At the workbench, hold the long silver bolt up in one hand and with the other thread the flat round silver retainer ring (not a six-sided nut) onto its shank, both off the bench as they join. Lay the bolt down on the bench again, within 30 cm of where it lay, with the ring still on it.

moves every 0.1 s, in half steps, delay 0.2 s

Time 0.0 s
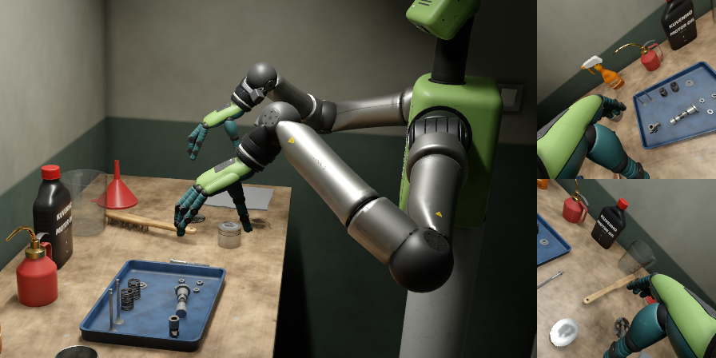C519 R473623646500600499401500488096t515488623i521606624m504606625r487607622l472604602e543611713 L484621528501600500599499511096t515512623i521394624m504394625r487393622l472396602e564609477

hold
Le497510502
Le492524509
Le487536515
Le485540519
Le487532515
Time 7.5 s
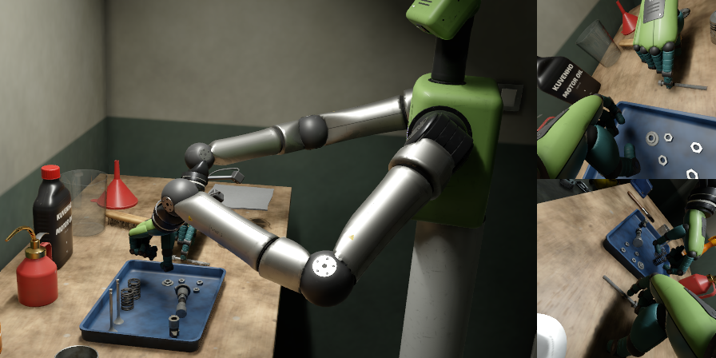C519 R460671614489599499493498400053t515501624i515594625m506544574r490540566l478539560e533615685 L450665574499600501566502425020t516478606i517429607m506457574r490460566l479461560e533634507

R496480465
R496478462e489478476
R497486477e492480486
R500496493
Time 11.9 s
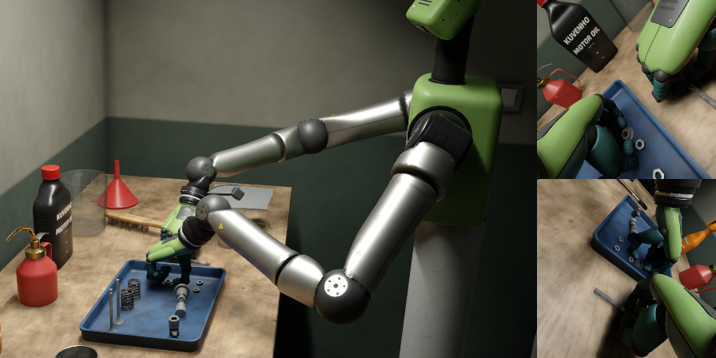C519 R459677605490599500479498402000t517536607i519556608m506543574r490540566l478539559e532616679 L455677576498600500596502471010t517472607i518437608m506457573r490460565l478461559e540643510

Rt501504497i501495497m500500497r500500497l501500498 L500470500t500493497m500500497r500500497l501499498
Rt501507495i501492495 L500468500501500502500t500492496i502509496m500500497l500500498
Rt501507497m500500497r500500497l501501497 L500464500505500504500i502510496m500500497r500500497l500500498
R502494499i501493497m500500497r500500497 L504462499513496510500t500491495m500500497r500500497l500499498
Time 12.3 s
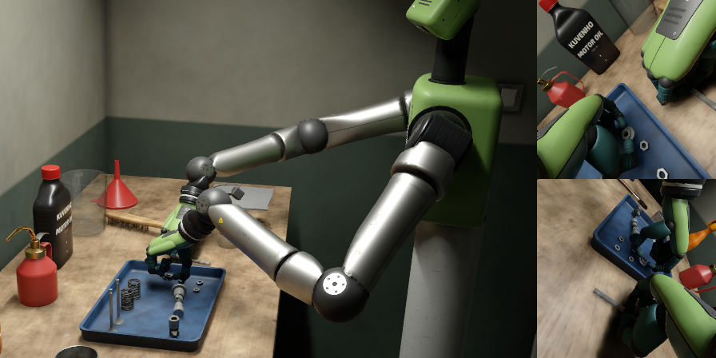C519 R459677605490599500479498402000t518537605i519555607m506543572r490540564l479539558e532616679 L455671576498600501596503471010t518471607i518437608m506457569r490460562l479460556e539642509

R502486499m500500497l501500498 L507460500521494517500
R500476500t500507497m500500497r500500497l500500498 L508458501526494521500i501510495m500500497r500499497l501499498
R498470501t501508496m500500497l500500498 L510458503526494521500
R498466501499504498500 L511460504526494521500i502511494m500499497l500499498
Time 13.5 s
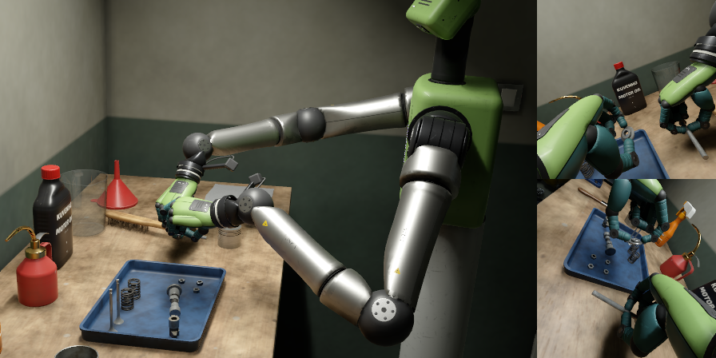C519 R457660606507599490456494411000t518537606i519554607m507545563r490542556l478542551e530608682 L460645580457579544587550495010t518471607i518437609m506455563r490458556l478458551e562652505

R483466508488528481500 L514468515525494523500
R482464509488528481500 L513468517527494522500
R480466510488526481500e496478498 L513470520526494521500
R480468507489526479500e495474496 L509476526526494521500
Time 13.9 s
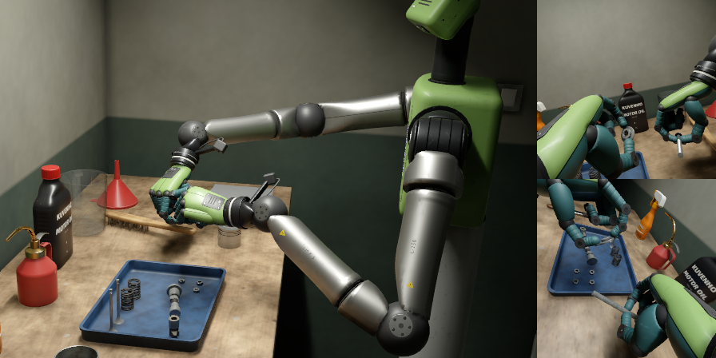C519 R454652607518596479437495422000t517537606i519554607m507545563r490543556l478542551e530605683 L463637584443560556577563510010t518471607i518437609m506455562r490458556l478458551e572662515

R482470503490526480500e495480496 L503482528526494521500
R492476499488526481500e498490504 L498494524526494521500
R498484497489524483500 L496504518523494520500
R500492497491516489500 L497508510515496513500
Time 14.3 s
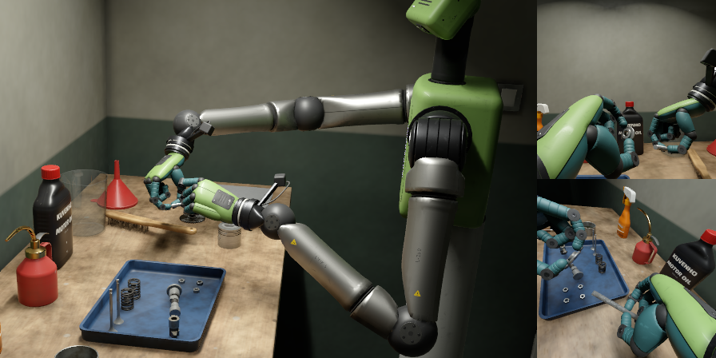C519 R451645608527590466423499436000t517537606i519554607m507545563r490543556l478542551e529601682 L464631589433539563566571526010t518471607i518437609m506455562r490458556l478458551e580670533

hold
hold
hold
L494502512
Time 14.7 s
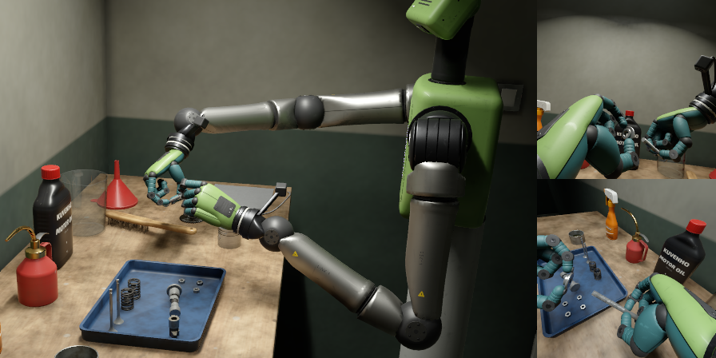C519 R451643607529586459417502444000t517537606i519554607m507545563r490543556l478542551e529601684 L463631591429528564559573534010t518471607i518437609m506455562r490458556l478458551e583672540

L488504524501500502500
L486504528
L487506525
L490508520
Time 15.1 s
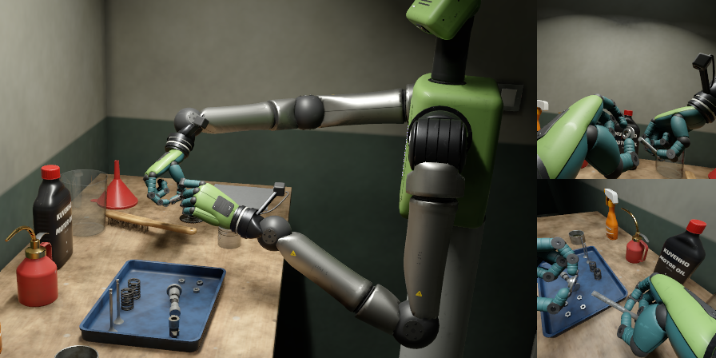C519 R451643607529587459417502444000t517537606i519554607m507545563r490543556l478542551e529601684 L461632595428527564559573535010t518471607i518437609m506455562r490458556l478458551e581673544

L493506513
L495504506
hold
hold
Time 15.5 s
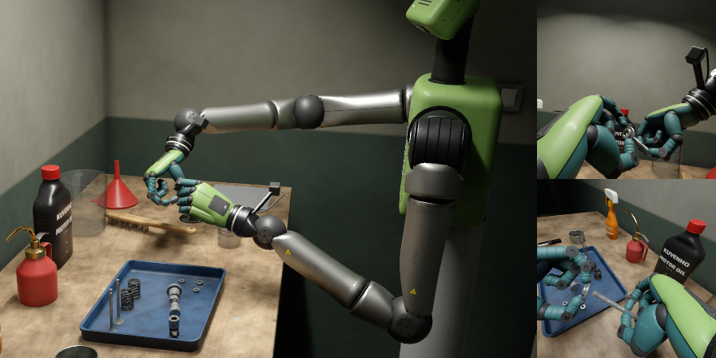C519 R451643607529587459417502444000t517537606i519554607m507545563r490543556l478542551e529601684 L459633598428527564559573535010t518471607i518437609m506455562r490458556l478458551e579674547

hold
L500502500501502502500
L498502501504504502500
L498502501
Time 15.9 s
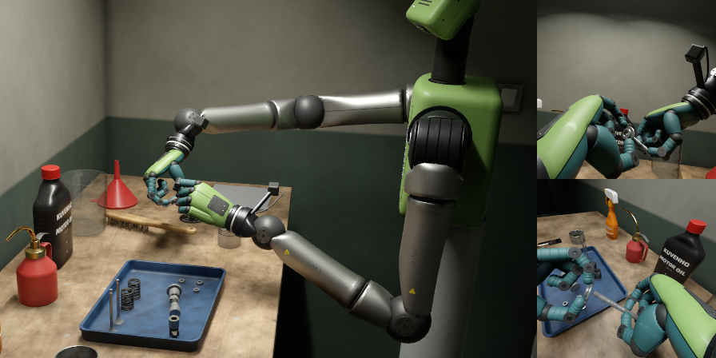C519 R451643607529587459417502444000t517537606i519554607m507545563r490543556l478542551e529601684 L459634598429526565559573535010t518471607i518437609m506455562r490458556l478458551e579673547

L498502501
L498502501
L498500501
L498498501
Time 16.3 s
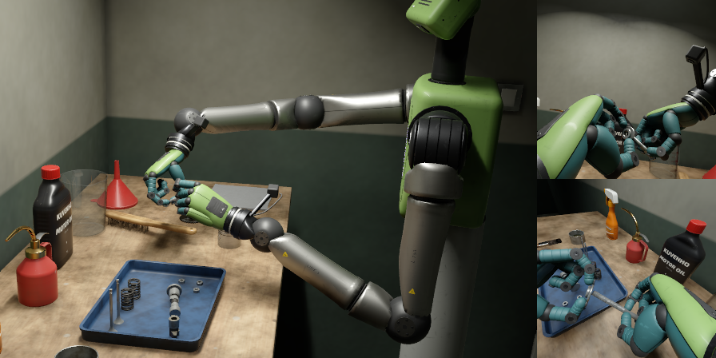C519 R451643607529587459417502444000t517537606i519554607m507545563r490543556l478542551e529601684 L459634599429525566559573535010t518471607i518437609m506455562r490458556l478458551e579673546

L497498500
L497498500499500498500
L497500500498502497500
L498498501496506495500
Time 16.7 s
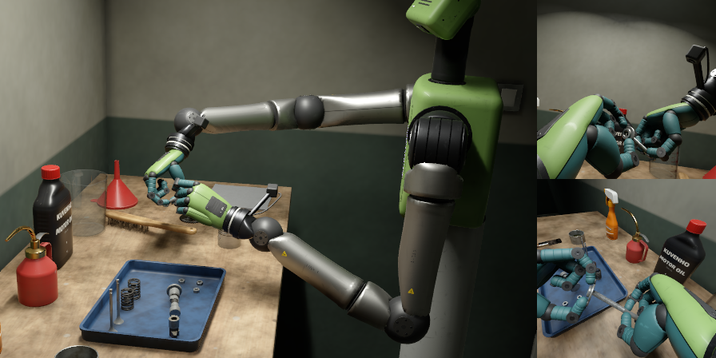C519 R451643607529587459417502444000t517537606i519554607m507545563r490543556l478542551e529601684 L458633599430526566559573534010t518471607i518437609m506455562r490458556l478458551e578673546

L498498501496510491500
L497500502493512485500
L497500502492514483500
L497500502492516483500
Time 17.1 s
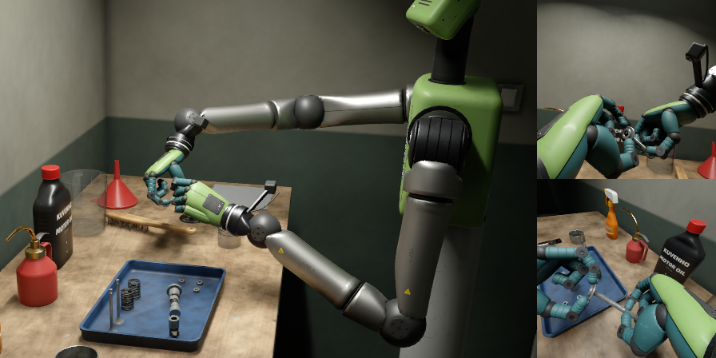C519 R451643607529587459417502444000t517537606i519554607m507545563r490543556l478542551e529601684 L458634599437534570568569527010t518471607i518437609m506455562r490458556l478458551e573671537

L498500501491514484500e457464427
L500500500494508489500
hold
hold
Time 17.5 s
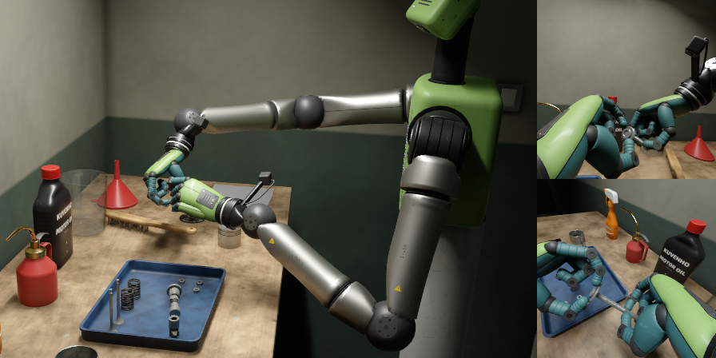C519 R451643607529587459417502444000t517537606i519554607m507545563r490543556l478542551e529601684 L458634599446543573575563518010t518471607i518437609m506455562r490458556l478458551e565665524

hold
L496502505
L493506510
L490508513
L488510514
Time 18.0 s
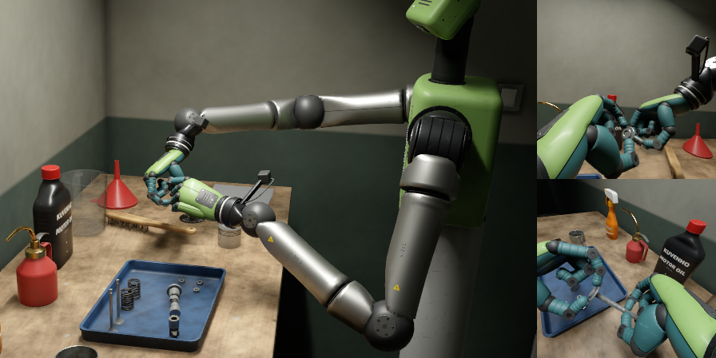C519 R451643607529587459417502444000t517537606i519554607m507545563r490543556l478542551e529601684 L457635601447543573576563518010t518471607i518437609m506455562r490458556l478458551e565665525

L489510516
L491510514
L493506508
hold
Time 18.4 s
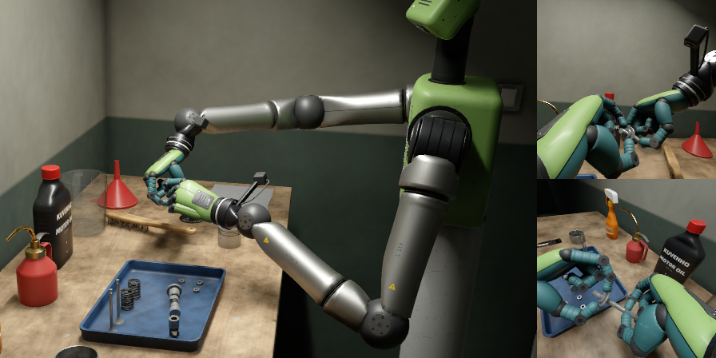C519 R451643607529587459417502444000t517537606i519554607m507545563r490543556l478542551e529601684 L455637603447543573576563518010t518471607i518437609m506455562r490458556l478458551e563666529

L500500500
hold
Lt499494497i501509496
Lt500498499i501503499
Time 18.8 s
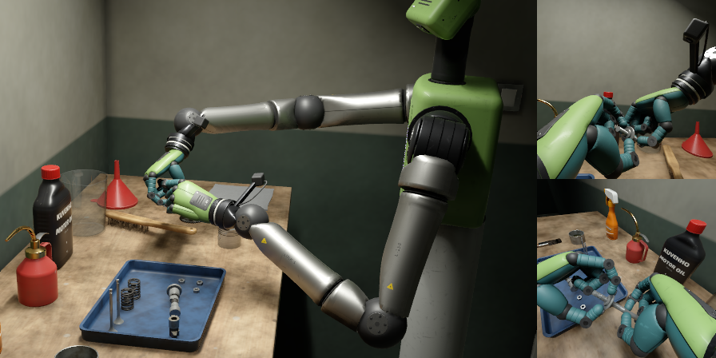C519 R451643607529587459417502444000t517537606i519554607m507545563r490543556l478542551e529601684 L455637604447543573576563518010t518471607i518437609m506455562r490458556l478458551e563666529

Lt500501500i500499500
Lt500502500
Lt500503500i500497500
Lt500504500i500495500m500500501r500500501l500500501
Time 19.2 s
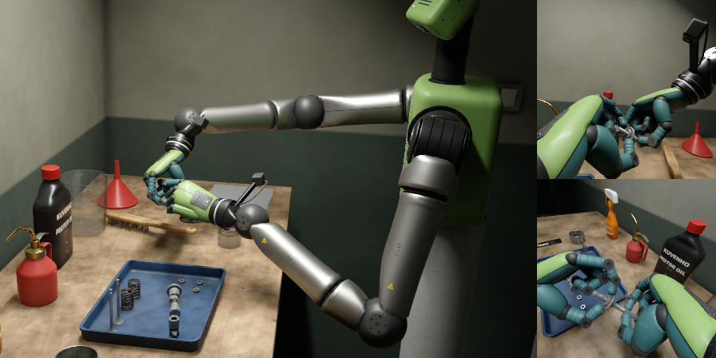C519 R451643607529587459417502444000t517537606i519554607m507545563r490543556l478542551e529601684 L455637604447543573576563518011t517472607i518436609m506455562r490458556l478458551e563666529

Lt499507499i499491499m500501505r500500503
Lt499505500m500502507r500501503l501502505
Li499496499m500502507r500502507l500502504
Lm500500506
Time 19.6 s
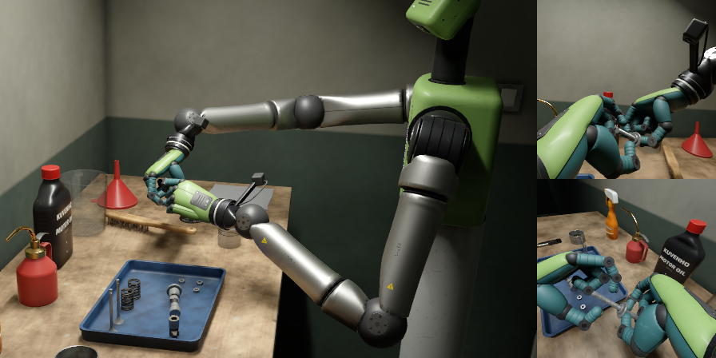C519 R451643607529587459417502444000t517537606i519554607m507545563r490543556l478542551e529601684 L455637604447543573576563518020t517477607i518430608m506456565r490458558l478458552e563666529

Lm500500505r500500504l501502503
L504496495r500500502l501501503
L509492488r500500502
L515486481t500500499
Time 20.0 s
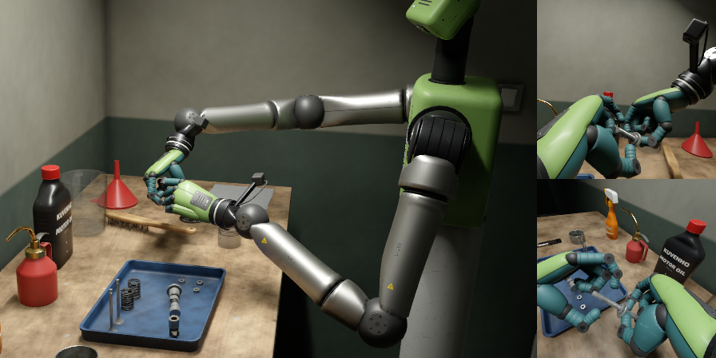C519 R451643607529587459417502444000t517537606i519554607m507545563r490543556l478542551e529601684 L455637604447543573576563518022t516479607i517427608m506457573r490459564l479462558e563666529

R500502500501498502500 L519482473l500500501
R502512503505488506500 L524478466
R505524504509478511500 L526474462497500500500
R512536503509472516500 L520472454488500491500
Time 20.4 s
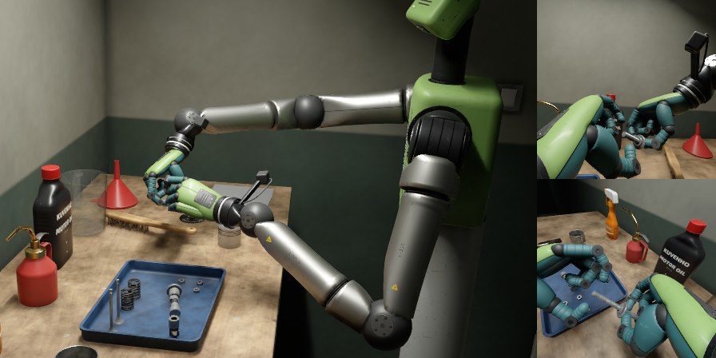C519 R451644607529587460418501443000t517537606i519554607m507545563r490543556l478542551e529601683 L458634599447543573576563518022t517479606i517427608m506457574r490460566l478461559e566664523

R519544498509472518500 L511474449477500483500
R522548496509472516500 L502480443471500479500
R521548494509470516500 L495486441470500478500
R520548493509470516500 L488494439470500478500
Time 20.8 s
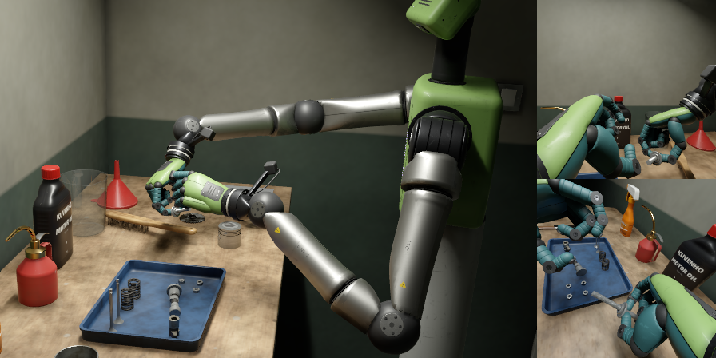C519 R454654608525593474433497426000t517537606i519554607m507545563r490543556l478542551e530606682 L462629587452559565582557509022t517479606i517427608m506457574r490460566l478461559e563653507

R518548494509472516500 L485498441470500478500e465402428
R515550496509474516500 L482504443470500478500e468406442
R512550496509472516500 L480508445470500478500e472418456
R509546496511472517500 L481514446470500478500e475432471
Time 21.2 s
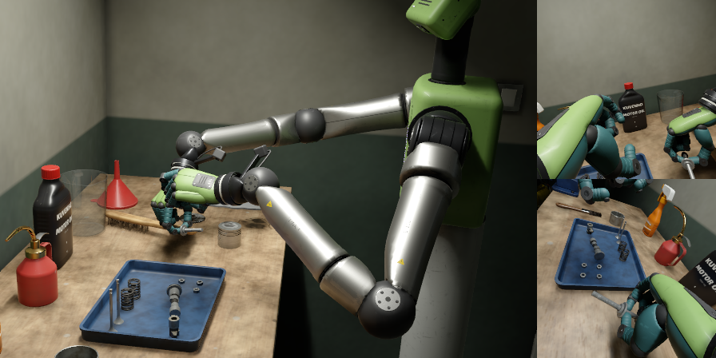C519 R457663607519597484449495414000t517537606i519554607m507545563r490543556l478542551e531611679 L460629575462577552589545500022t517479606i517427608m506457574r490460566l478461559e555633491

R506538495509472518500 L482522451470500478500e475450484
R506534498509472516500 L483530458469500479500e473468498
R504524499509474516500 L486538468469500479500
R502514499509484518500 L489536483470500478500
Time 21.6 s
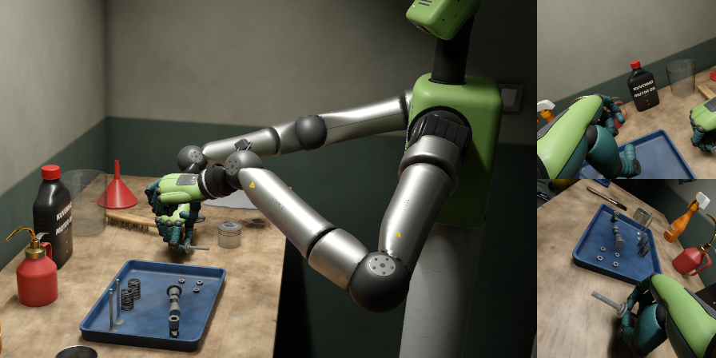C519 R459673607507600495472497404000t517537606i519554607m507545563r490543556l478542551e531614675 L456635562478593530596526491022t517479606i517427608m506457574r490460566l478461559e549622488

R500510500505494519500e502500526 L494528495473500478500
R501504502501500512500 L497516502483500488500
hold
R500498500500500500500
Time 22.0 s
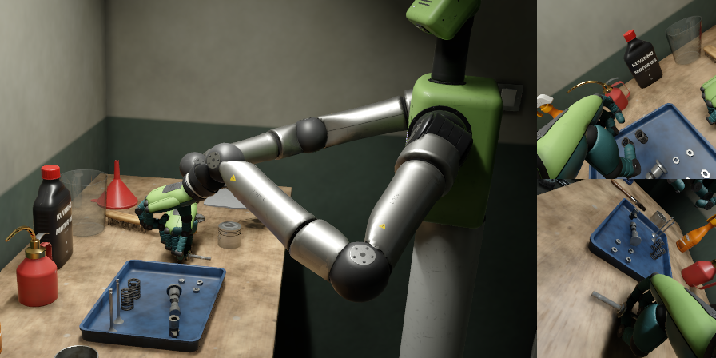C519 R459676607496600499479498402000t517537606i519554607m507545563r490543556l478542551e532614678 L455641559492599512599510487022t517479606i517427608m506457574r490460566l478461559e542622492

hold
L500500500
hold
hold
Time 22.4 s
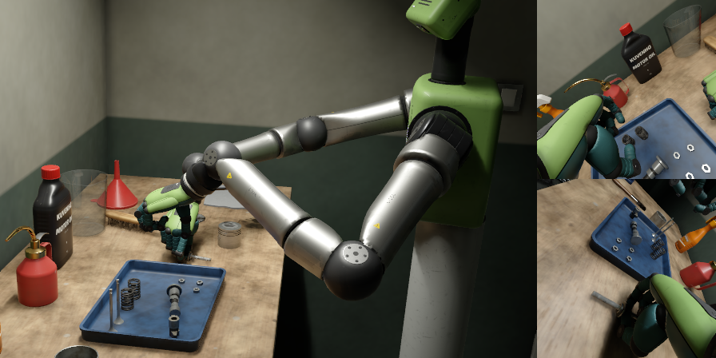C519 R459676607495600499479498402000t517537606i519554607m507545563r490543556l478542551e532614678 L455641559491599512599510487022t517479606i517427608m506457574r490460566l478461559e542622492

hold
hold
Lt513493503i500493503m500499506r500500502
Lt537475501i500472509m499490531r500500517l501501504
Lt549455491i504445501m497448551r497474548l497492529
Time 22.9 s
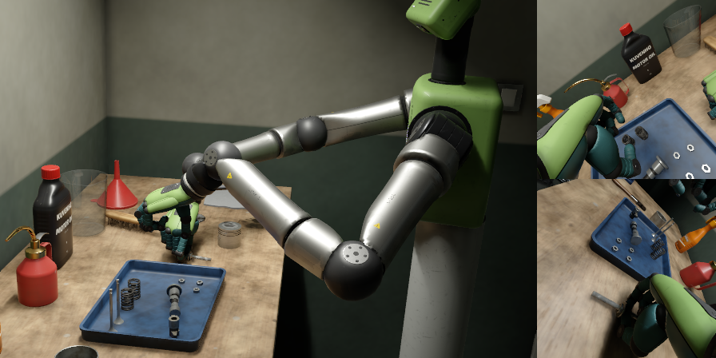C519 R459676607496600499479498402000t517537606i519554607m507545563r490543556l478542551e532614678 L455641559491599512599510487022t517479606i517427608m506457574r490460566l478461559e542622492

Lt539441475i507443490m498404531r491422547l487457545
Lt509440466i508458481m499404501r493402518l479422525
Lt491456471i507485489r496423488l481427501
Lt487477484i504493493m501480486r500466482l494455483
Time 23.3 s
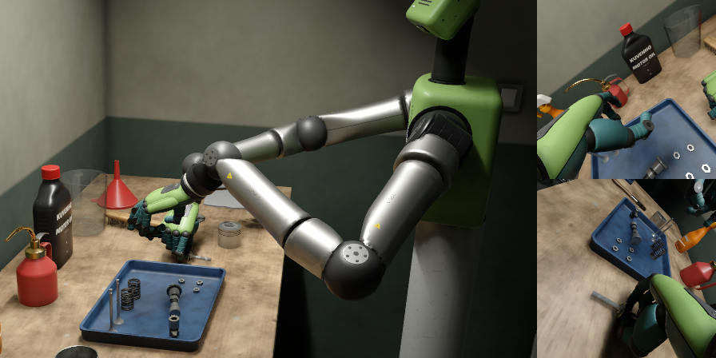C519 R459676607496600499479498402000t517537606i519554607m507545563r490543556l478542551e532614678 L455641559491599512599510487037t571420589i523364605m503371621r483394621l465425606e542622492

Lt493495498i499507508m500500499r500490491l501490493
Lt496514510i491536524m499537517r501519512l502503502
Lt489529515i490571529m500586505r504567515l507540515
Lt477542510i494581517m502595471r507595483l514572495
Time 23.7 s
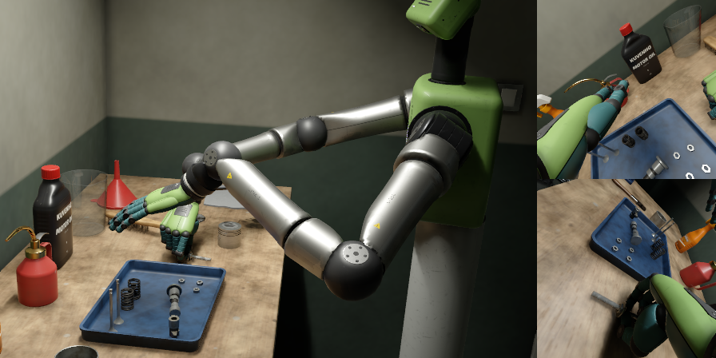C519 R459676607496600499479498402000t517537606i519554607m507545563r490543556l478542551e532614678 L455641559491599512599510487025t559398574i525362603m504354609r483360602l460382591e542622492

Lt468545497i499554502m503566453r506576451l515570468
Lt476530493l506541457
Lt485518494m501504487r501506474l504510472
Lt494506498i500502499m500501494r500500493l504500490
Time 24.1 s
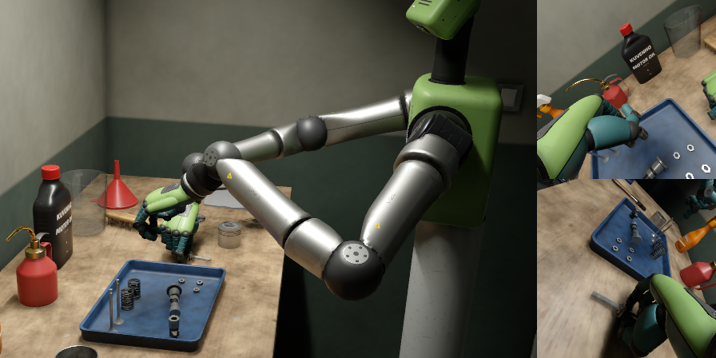C519 R459676607496600499479498402000t517537606i519554607m507545563r490543556l478542551e532614678 L455641559491599512599510487000t530449584i517449625m506456581r490459573l474461570e542622492

Rt501505498i501494497 L500502500499500498500t498502499m500500496l502500497
Rt500502499i500498499 L502514493496504498500t498501500
Rt500499500i500501500 L503528488493506498500t499501500
R500488500t500499500i500501500 L503544488492508496500t499500500l500500499
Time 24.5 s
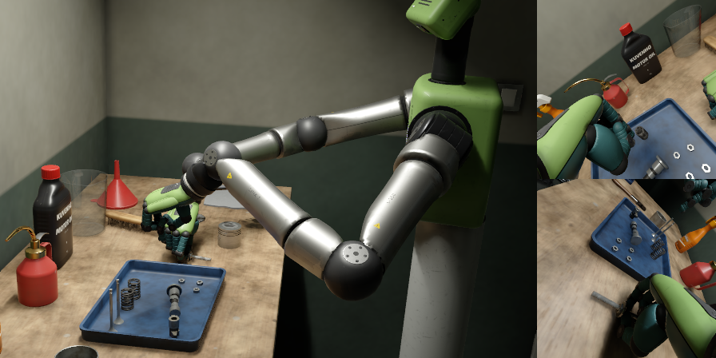C519 R459676607496600499479498402000t517537606i519555608m507545563r490543556l478542551e532614678 L455642558492599511599509486000t523456580i517453624m506456575r490459567l478461560e542622492

R500474500t500498500i500502500 L501558492492508493500t499500500i500498501
R500458503t500498500i500502499 L500564497492508493500i500498501
R502446503t500494500i499507499m500499502r500499501l500499501 L500562500492508496500
R502430509t500490500i499512499m500499505r500499502 L500564500492508496500
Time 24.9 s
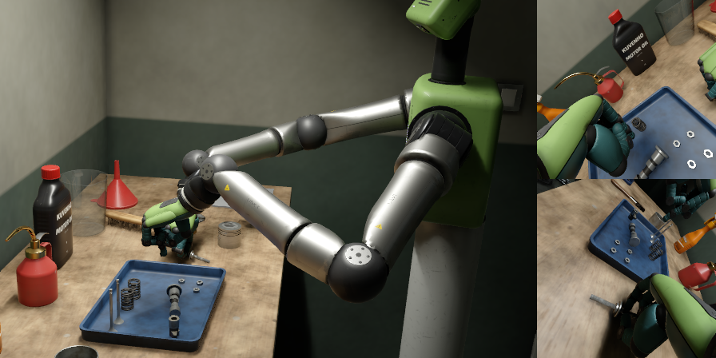C519 R459672607495600499479498402001t517535606i519557608m507545563r490543556l478542551e531612680 L456652556496600506598505481000t522456580i517453624m506456575r490459566l478461560e544624492

R502420516t500491501i499511500m500500506r500498506l501498505 L498562501492506496500
R504416525t500494501m500500506r500499504l501499504e496452538 L498556501495504496500
R507422532t500498500m500500506r500499507l501498504 L500544500
R508434534m500499505r500499505l501499503 L502534499500502500500
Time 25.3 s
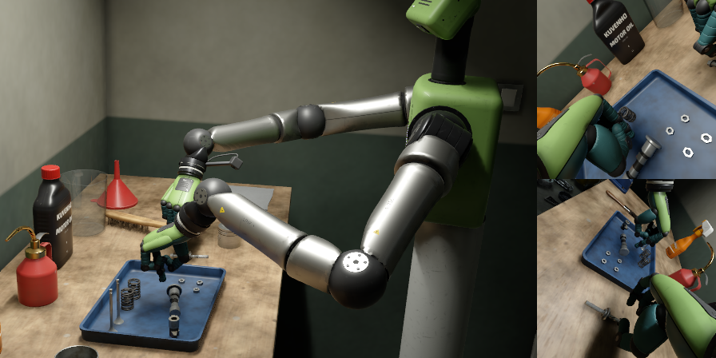C519 R459654610495600499479498402017t517525607i518569607m507545569r490541560l478540555e530603687 L456667556500600500597500475000t521456580i517452625m506456575r490459566l478461559e544628494

R507452532 L500522500
R505476519 L503512500
Rm500500501r500500501l500500501 L506504501
Rl500500501 L507500500
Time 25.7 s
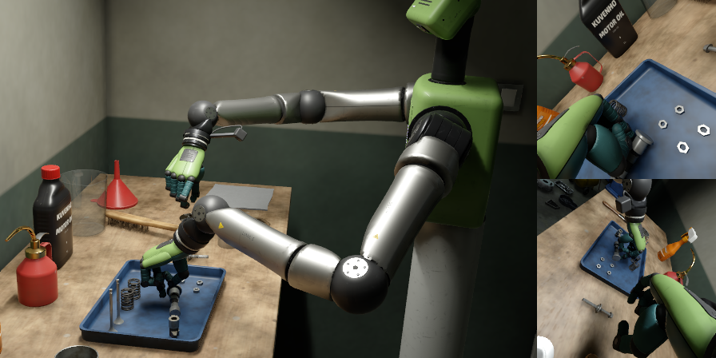C519 R461644617495600499479498402017t517525606i517569607m506544573r490540565l479539558e531598693 L456672556500600500597500474000t521456580i517452625m506456575r490459566l478461559e545629494

Rl500500501 L506498501
Rl500501501 L506496501
L504494499
L504496499
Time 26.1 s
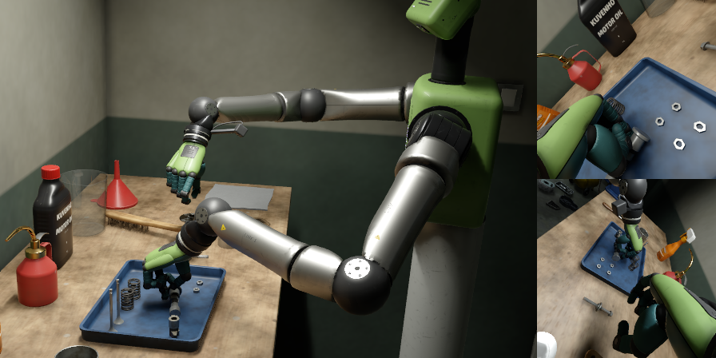C519 R461643617496600499479498402017t517525606i517569607m506544574r490540566l478539559e531598693 L458672556500600500597500474000t521456580i517452625m506456575r490459566l478461559e546629493

L506496501
L506496501i500501500
L506496501
L506496501
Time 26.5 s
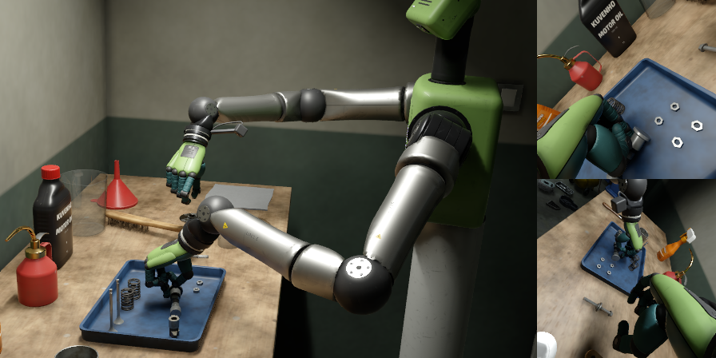C519 R461643616496600499479498402017t517525606i517569607m506544574r490540566l478539559e531598693 L459671556500600500597500474000t521456580i517451625m506456575r490459566l478461559e546628493

L506494501
L506494501
L506496501
L506496501
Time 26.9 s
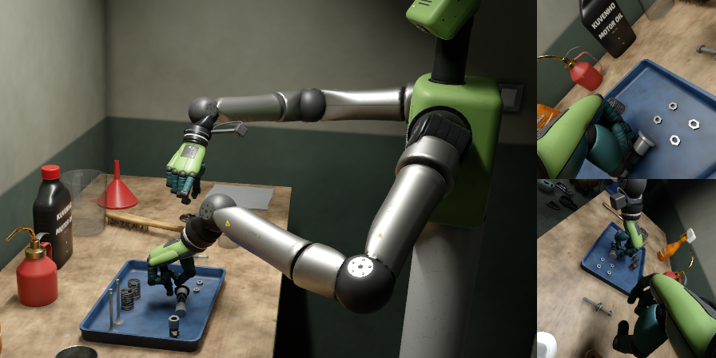C519 R461643616496600499479498402017t517525606i517569607m506544574r490540566l478539559e531598693 L460670556500600500597500474000t521456580i518453624m506456575r490459566l478461559e547628492

L506496501
L507496500
L506494501
L497488500
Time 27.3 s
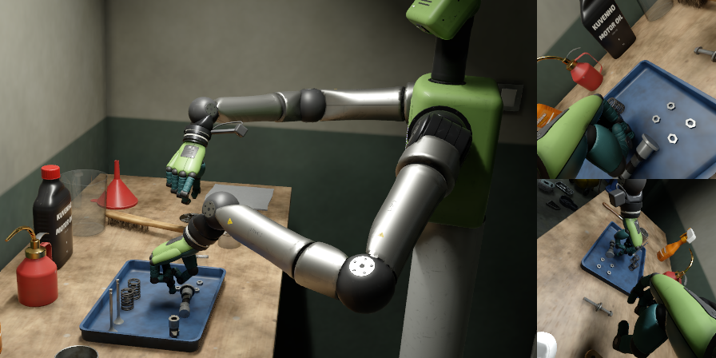C519 R461644616496600499479498402017t517525606i517569607m506544574r490540566l478539559e531598693 L461669556500600500597500474000t521456580i518453624m506456575r490459566l478461559e547627491

L489480499
L489460499
L494438499
L497422500
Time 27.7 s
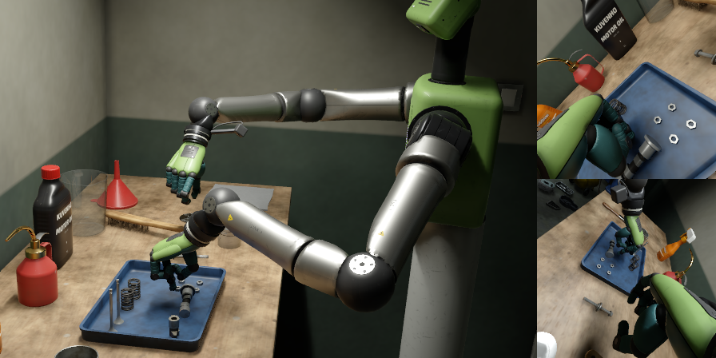C519 R461644616496600499479498402017t517525606i517569607m506544574r490540566l478539559e531598693 L460664556500600500597500474000t521456580i518453624m506456575r490459566l478461559e546626492

L501422502
L501428502
L500440500
L500466500
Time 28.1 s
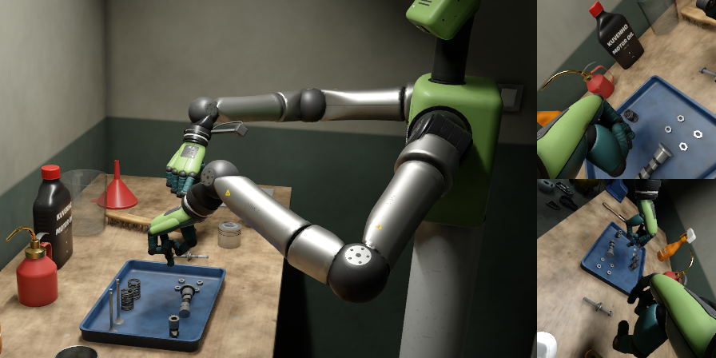C519 R461643616496600499479498402017t517525606i517569607m506544574r490540566l478539559e531598693 L460650556500600500597501474000t521456580i518453624m506456575r490459566l478461559e542621491

hold
L500500500
hold
L503502500
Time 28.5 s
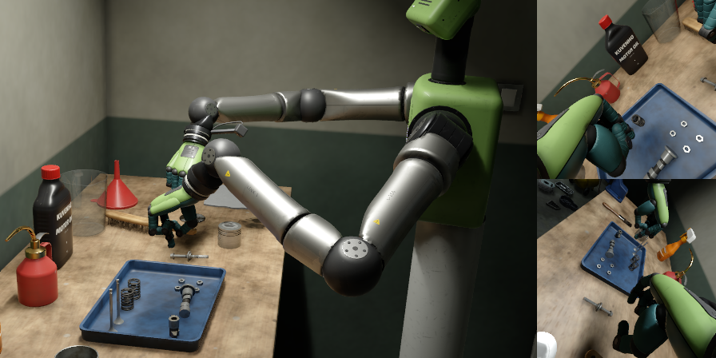C519 R461643616496600499479498402017t517525606i517569607m506544574r490540566l478539559e531598693 L460644556500600500597500474000t521456580i518453624m506456575r490459566l478461559e541620491

L516508501501500504500
L533516500501500512500
L547524502504498515500
L554534501504498515500
L547546502504500515500
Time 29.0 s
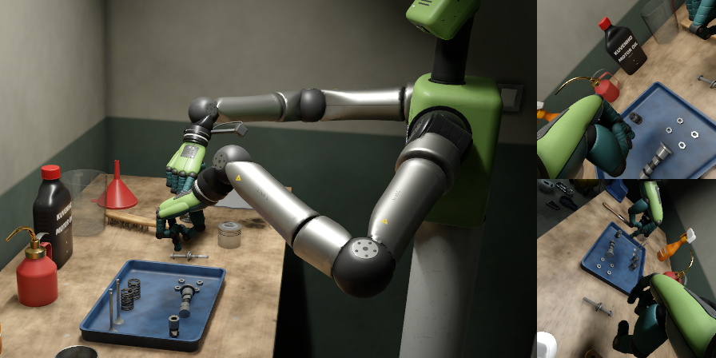C519 R461643616496600499479498402017t517525606i517569607m506544574r490540566l478539559e531598693 L466647556493600501596507475000t521456580i518453624m506456575r490459566l478461559e548618486

L538556504505500514500
L524562502504500512500
L514566499504500512500e528510494
L507560500502500509500
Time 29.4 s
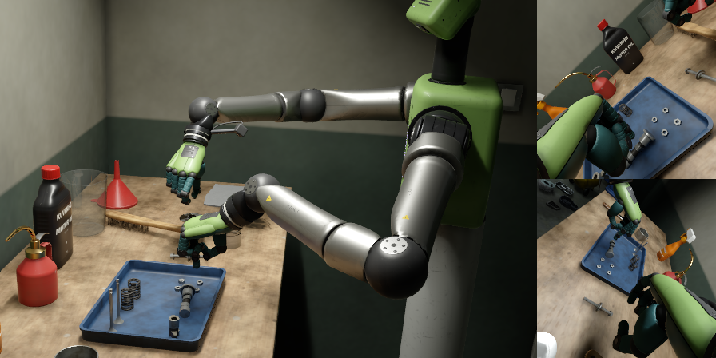C519 R461643616496600499479498402017t517525606i517569607m506544574r490540566l478539559e531598693 L474658557483598504595518475000t521456580i518453624m506456575r490459566l478461559e558615481

L503550500501500504500
L500538500
L500526500
L500512500
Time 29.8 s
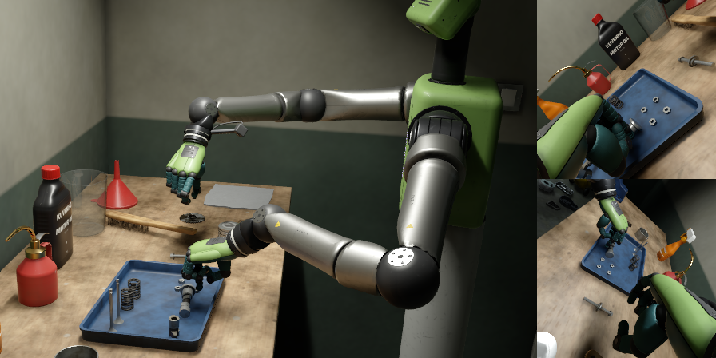C519 R461644616496600499479498402017t517525606i517569607m506544574r490540566l478539559e531598693 L475669557479598506594522475000t521456580i518453624m506456575r490459566l478461559e562620481

L500504500
hold
hold
L497500500
L494500499
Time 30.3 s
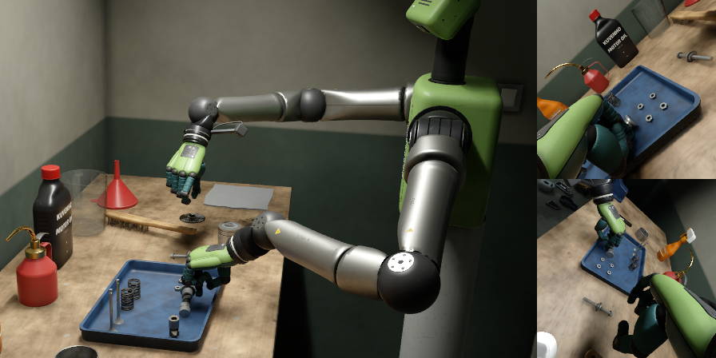C519 R461643616496600499479498402017t517525606i517569607m506544574r490540566l478539559e531598693 L475671557479598506594522475000t521456580i518453624m506456575r490459566l478461559e562621482

L493500500
L494498499
L494498499
L494496499
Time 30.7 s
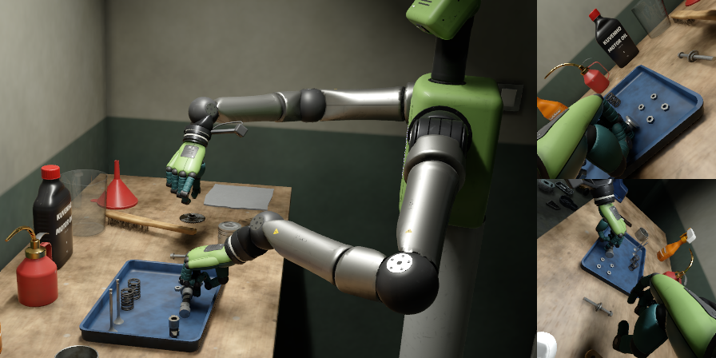C519 R461643616496600499479498402017t517525606i517569607m506544574r490540566l478539559e531598693 L473671557479598506594522475000t521456580i518453624m506456575r490459566l478461559e561621482

L496496501
L494496499
hold
L494498499
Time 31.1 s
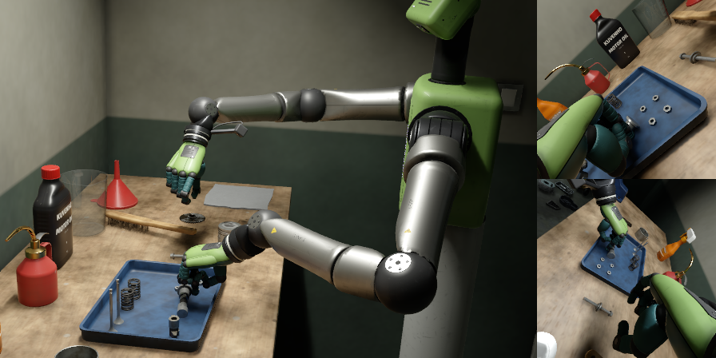C519 R461643616496600499479498402017t517525606i517569607m506544574r490540566l478539559e531598693 L472670557479598506594522475000t521456580i518453624m506456575r490459566l478461559e561621483

L494496499
hold
L497498500
L496498501
